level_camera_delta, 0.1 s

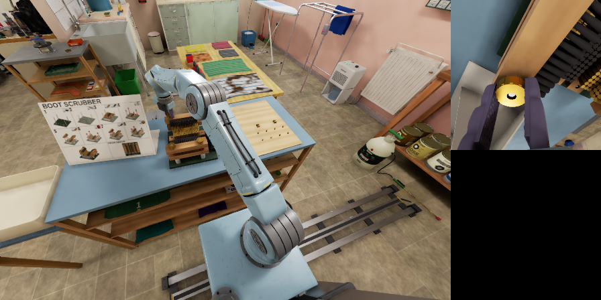R -274 516 633, 0 100 0, 84 0 -54, 27. Base. Head -19 52. Camera 665, 0 78 62, 100 0 0

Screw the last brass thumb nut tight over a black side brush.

R496500497500543501473 B500500500
